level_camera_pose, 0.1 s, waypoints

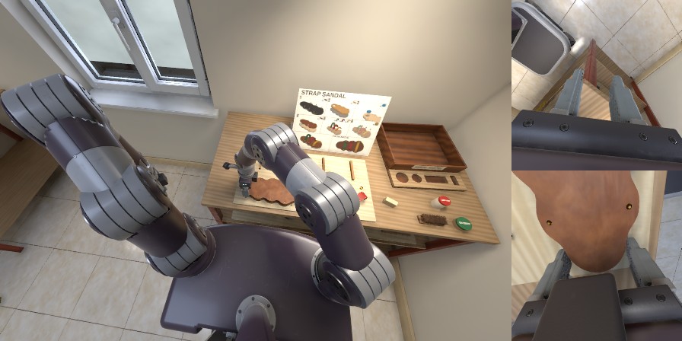R -37 803 390, 0 100 -1, -14 -1 -99, 79. L -353 682 295, -1 100 1, -42 -1 91, 38. Base. Camera 846, 0 86 51, 100 0 0
R491701347500600499486499401079 L412670324499600501458499591038 B500500500

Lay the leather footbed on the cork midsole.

R491701347500600499486499401077 B500501500
